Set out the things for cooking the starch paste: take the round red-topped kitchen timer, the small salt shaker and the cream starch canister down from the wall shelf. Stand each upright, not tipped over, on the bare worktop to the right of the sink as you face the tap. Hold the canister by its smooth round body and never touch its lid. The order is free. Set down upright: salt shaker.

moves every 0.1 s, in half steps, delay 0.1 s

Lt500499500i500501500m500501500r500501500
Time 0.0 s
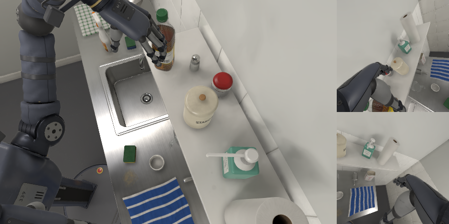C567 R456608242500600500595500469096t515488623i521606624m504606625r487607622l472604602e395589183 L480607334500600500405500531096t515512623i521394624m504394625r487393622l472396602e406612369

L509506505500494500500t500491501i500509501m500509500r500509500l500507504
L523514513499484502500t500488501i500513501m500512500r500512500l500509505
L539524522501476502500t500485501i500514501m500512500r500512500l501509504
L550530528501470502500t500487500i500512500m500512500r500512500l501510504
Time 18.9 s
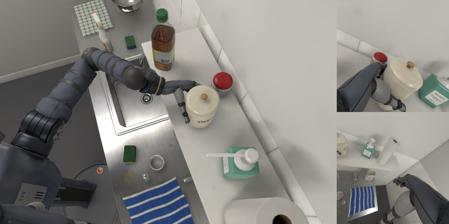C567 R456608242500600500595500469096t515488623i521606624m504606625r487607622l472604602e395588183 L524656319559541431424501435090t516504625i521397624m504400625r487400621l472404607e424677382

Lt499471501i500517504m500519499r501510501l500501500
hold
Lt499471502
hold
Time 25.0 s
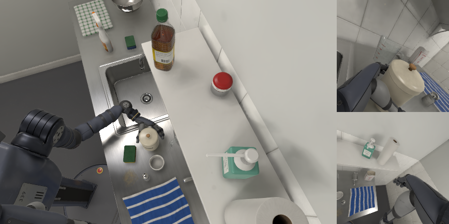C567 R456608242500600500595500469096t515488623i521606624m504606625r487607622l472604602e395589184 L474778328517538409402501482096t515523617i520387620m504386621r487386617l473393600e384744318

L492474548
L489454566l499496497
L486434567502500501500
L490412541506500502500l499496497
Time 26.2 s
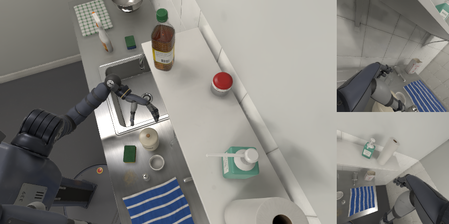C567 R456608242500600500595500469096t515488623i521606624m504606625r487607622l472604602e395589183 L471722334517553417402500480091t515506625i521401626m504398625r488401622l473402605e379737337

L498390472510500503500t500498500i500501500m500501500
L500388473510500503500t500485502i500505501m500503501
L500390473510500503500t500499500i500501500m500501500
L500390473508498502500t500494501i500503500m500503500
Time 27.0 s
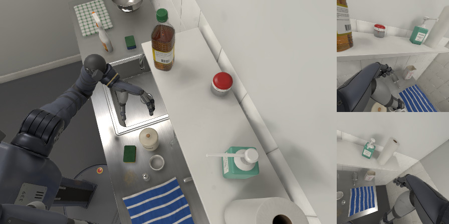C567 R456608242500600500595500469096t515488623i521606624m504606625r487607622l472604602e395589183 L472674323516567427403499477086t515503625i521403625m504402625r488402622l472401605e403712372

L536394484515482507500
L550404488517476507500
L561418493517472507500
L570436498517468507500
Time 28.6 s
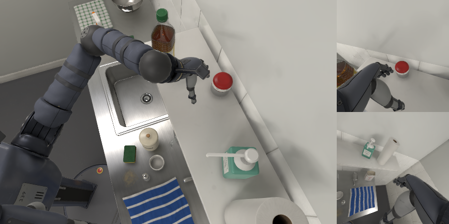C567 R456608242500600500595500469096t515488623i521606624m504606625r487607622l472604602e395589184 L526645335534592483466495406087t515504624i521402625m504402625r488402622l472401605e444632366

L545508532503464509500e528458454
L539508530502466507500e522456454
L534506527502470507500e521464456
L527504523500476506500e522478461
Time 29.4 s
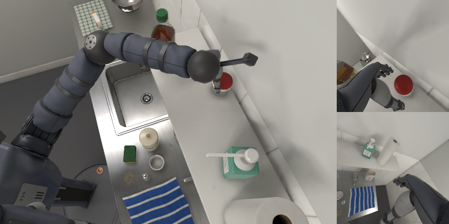C567 R456608242500600500595500469096t515488623i521606624m504606625r487607622l472604602e395589183 L538647344529596495500495400087t515504624i521402625m504402625r488402622l472401605e452622352

L498498499
L501500498
L509514498
L519532499
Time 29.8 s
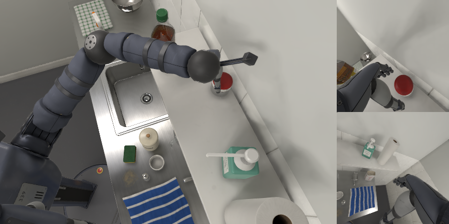C567 R456608242500600500595500469096t515488623i521606624m504606625r487607622l472604602e395589184 L538648344529596495500495400087t515504624i521402625m504402625r488402622l472401605e453623351

L525544501
L527546502t500496500i500505500m500505500r500504500l500501501
L523540501t500495500
L516530501t500495500i500505500m500505500r500504500l500503501
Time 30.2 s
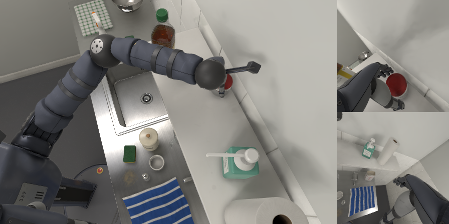C567 R456608242500600500595500469096t515488623i521606624m504606625r487607622l472604602e395589183 L544658345529596495500495400079t515500625i521406625m504406625r488405622l473403606e456626350

L508516500t500496500i500505500m500505500r500504500l500505502
Lt500496500i500505500m500505500r500504500l500505502
Lt500496500i500505500m500505500r500505500l499506501
Lt500496500i500505500m500505500r500505500l499505500
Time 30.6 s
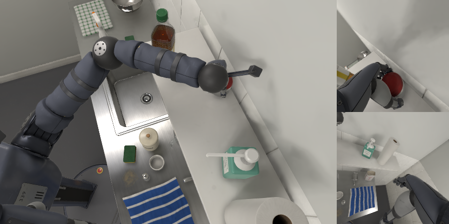C567 R456608242500600500595500469096t515488623i521606624m504606625r487607622l472604602e395589183 L545660345529596495500495400068t515496624i521412625m504412625r488410622l473412609e456627350

Lt500496500i500505500m500505500r500505500
Lt500496500i500505500m500505500r500505500
Lt499500500i500505500m500501500r500505500l500504500
Lt500497500i500502500r500506500
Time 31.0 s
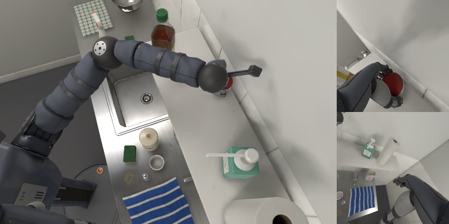C567 R456608242500600500595500469096t515488623i521606624m504606625r487607622l472604602e395589183 L545660345529596495500495400062t515494624i521417625m504416625r488416622l472416609e456627350

Lt501488500i500504500m500502500
Lt501480498i500508499m500505499
Lt501479498i500510499m500506499
Lt501479498i499512499m500508499r500502500l500502500
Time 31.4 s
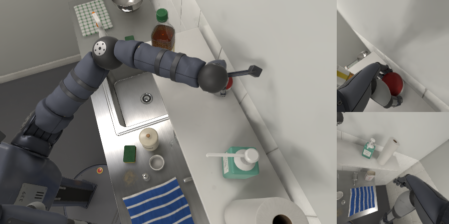C567 R456608242500600500595500469096t515488623i521606624m504606625r487607622l472604602e395589183 L545660345529596495500495400059t515490624i521417625m504415625r488420622l472419609e456627350

Li499513499r500503500
L500498500
L500488500
L498476499r500503499
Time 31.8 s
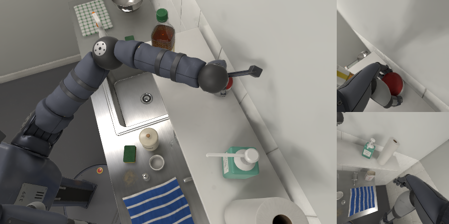C567 R456608242500600500595500469096t515488623i521606624m504606625r487607622l472604602e395589183 L545659345529596495500495400059t515491625i521417625m504416625r488422622l472421609e456626350

L498464499
L497462497
L497470497
hold
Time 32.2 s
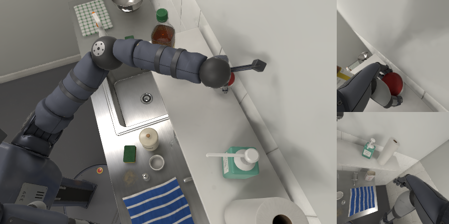C567 R456608242500600500595500469096t515488623i521606624m504606625r487607622l472604602e395589184 L545653345529596495500495400059t515491625i521418625m504416625r487423621l472421609e456624348

hold
hold
L474494488500510500500
L447488474500520500500
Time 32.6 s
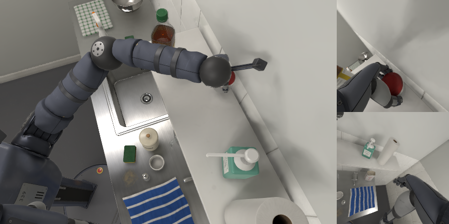C567 R457608242500600500595500469096t515488623i521606624m504606625r487607622l472604602e395589184 L543653344529596494497495400059t515491625i521418625m504416625r487423621l472421609e455624350

L427482464500528500500
L415480458500532500500
L408478452500536500500t500479497r500501500
L406480451500538500500e442502547
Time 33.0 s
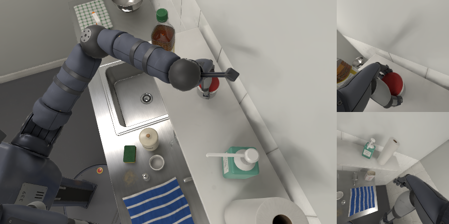C567 R456608242500600500595500469096t515488623i521606624m504606625r487607622l472604602e395589183 L526649335528595488474496404059t515491625i521418625m504416625r487423621l472421609e444625362

L412488453499540502500e444502542
L417496456499540502500e455516539
L424502462499540502500
L428506468499540502500
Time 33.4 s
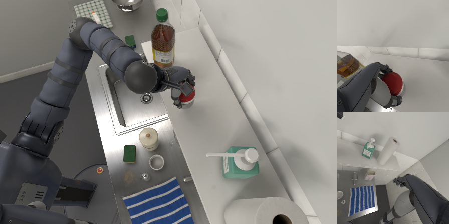C567 R456608242500600500595500469096t515488623i521606624m504606625r487607622l472604602e395589183 L508648325523595481447496415059t515491624i521418625m504416625r487423621l472421609e434629370

L434510470499540502500
L439514473499540502500
L441518474499540502500
L443522473499540502500
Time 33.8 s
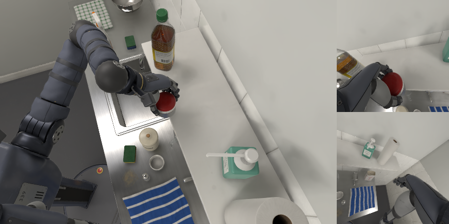C567 R456608242500600500595500469096t515488623i521606624m504606625r487607622l472604602e395589183 L494652319516595475424495435059t515491624i521418625m504416625r487423621l472421609e430639377

L448524472500538500500
L453528475500538500500
L459534477499540502500
L463540476499540502500
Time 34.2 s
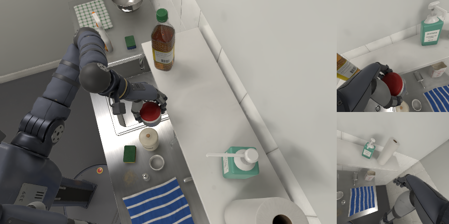C567 R456608242500600500595500469096t515488623i521606624m504606625r487607622l472604602e395589183 L484659313508596471409495460059t515491624i521418625m504416625r487423621l472421609e428652381

L470548476500538500500
L475554478500538500500
L485562479499540502500
L494572479499540502500
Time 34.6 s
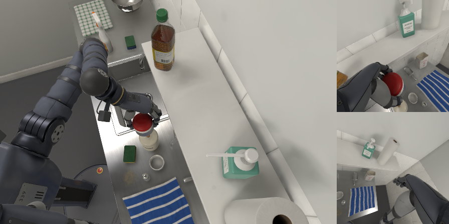C567 R456608242500600500595500469096t515488623i521606624m504606625r487607622l472604602e395589183 L478671308499595470401495488059t515491624i521418625m504416625r487423621l472421609e427668382

L503584482500538500500e480578498
L511592483500536500500
L520600483500532500500
L526604483500526500500
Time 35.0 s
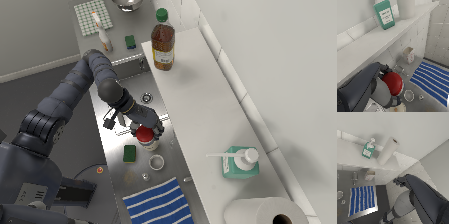C567 R456608242500600500595500469096t515488623i521606624m504606625r487607622l472604602e395589184 L480691305491595472401495515059t515491624i521418625m504416625r487423621l472421609e422683381

L530604484500518500500
L534604485501510498500
L538604484501500498500
L540602485500492500500
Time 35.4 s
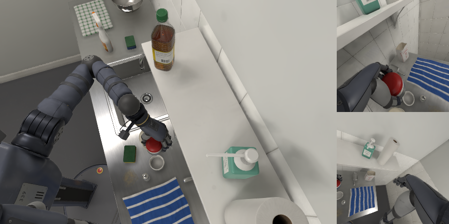C567 R456608242500600500595500469096t515488623i521606624m504606625r487607622l472604602e395589184 L487714301488595473403495524059t515491624i521418625m504416625r487423621l472421609e420688381

L543598488500482500500e523500492
L547598489501474498500e522548475
L550596486501468498500e519590458
L553596484501464498500e517604444
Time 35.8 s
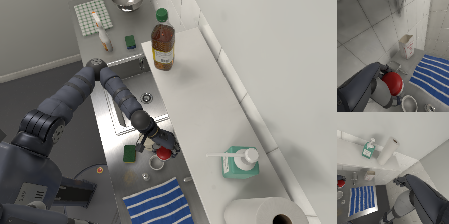C567 R456608242500600500595500469096t515488623i521606624m504606625r487607622l472604602e395589183 L497737298492596471400494508059t515491624i521418625m504416625r487423621l472421609e424697376

L553594484501462498500
L552594486501462498500
L552594486501462498500
L550594486500462500500
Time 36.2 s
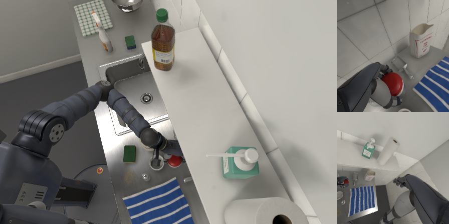C567 R456608242500600500595500469096t515488623i521606624m504606625r487607622l472604602e395589183 L509758295500596471402495481059t515491624i521418625m504416625r487423621l472421609e426717361

L541588489500468500500
L531582493501476498500
L520570498501484498500
L508556500
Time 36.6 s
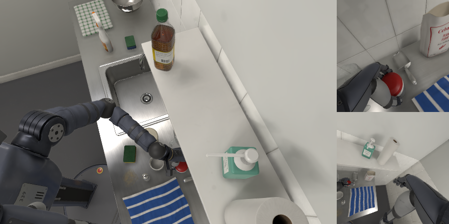C567 R456608242500600500595500469096t515488623i521606624m504606625r487607622l472604602e395589183 L516777292505596471407494465059t515491624i521418625m504416625r487423621l472421609e426728348

L503538503
L499526502
L501510502
L499502502
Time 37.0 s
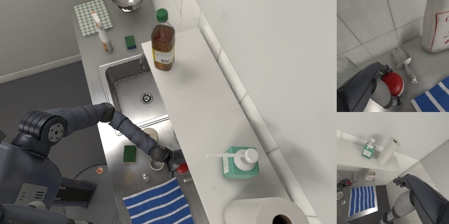C567 R456608242500600500595500469096t515488623i521606624m504606625r487607622l472604602e395589183 L516783292506596471407495464059t515491624i521418625m504416625r487423621l472421609e425730346

hold
hold
Lt500484499i500509499m501506499
Lt500494500i500503500m500502500r500501500
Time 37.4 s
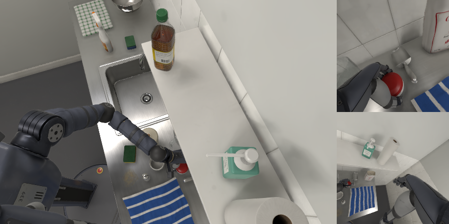C567 R456608242500600500595500469096t515488623i521606624m504606625r487607622l472604602e395589183 L516783293506596471407495464059t515492624i521418625m504416625r487423621l472421609e425730346

L500500500t500501500i500499500m500499500r500499500l500499500
Lt500502500i500498500m500498500r500497500l500497500
Lt500502500i500496500m500496500r500496500l500496500
L502496501t500503500i500495500m500495500r500495500l500495500
L500478500t500510500i500488500m500489500r500483500l500488498e505490510
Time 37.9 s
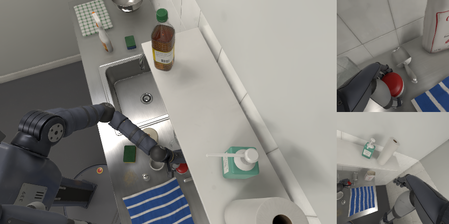C567 R456608242500600500595500469096t515488623i521606624m504606625r487607622l472604602e395589183 L516783293506596471407495464067t515495624i521414625m504412625r487419621l472416610e425730346

L500456500t500512500i500487500m500489500r500481500l500486496e510486516
L500440500t500508500m500492500r500487500e512484516
L500432500r500494500l500494497e512484516
L500428500l500498499e514482515
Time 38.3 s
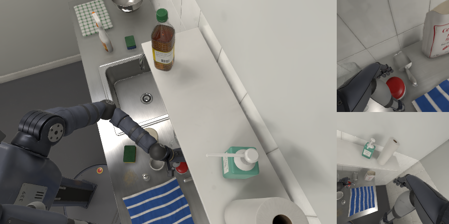C567 R456608242500600500595500469096t515488623i521606624m504606625r487607622l472604602e395589183 L516771293506596471407495463090t515506624i521401625m504401625r487401622l472403606e427726350

L499430498e517482513
L500436500
L500450500
L500472500
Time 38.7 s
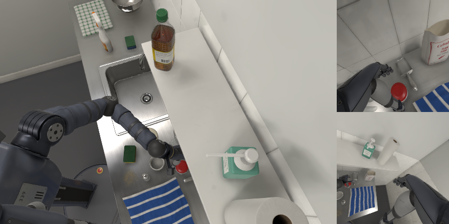C567 R456608242500600500595500469096t515488623i521606624m504606625r487607622l472604602e395589183 L516757293506596471407495463090t515506624i521401625m504401625r487400622l472402605e430723352

hold
hold
hold
hold
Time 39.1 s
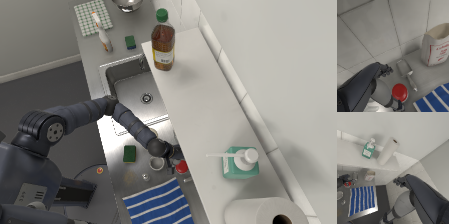C567 R456608242500600500595500469096t515488623i521606624m504606625r487607622l472604602e395589183 L516756293506596471407495464090t515506624i521401625m504401625r487400622l472402605e431723352

hold
hold
hold
hold
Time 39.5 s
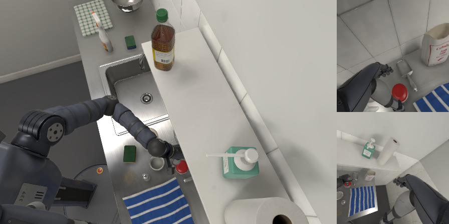C567 R456608242500600500595500469096t515488623i521606624m504606625r487607622l472604602e395589183 L516756293506596471407495464090t515506624i521401625m504401625r487400622l472402605e431723352

hold
hold
hold
hold
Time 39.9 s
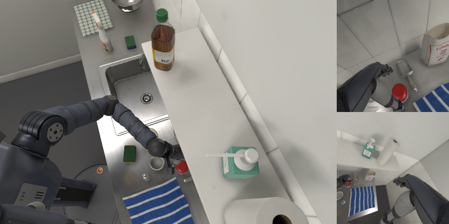C567 R456608242500600500595500469096t515488623i521606624m504606625r487607622l472604602e395589183 L516756293506596471407495464090t515506624i521401625m504401625r487400622l472402605e431723352

done
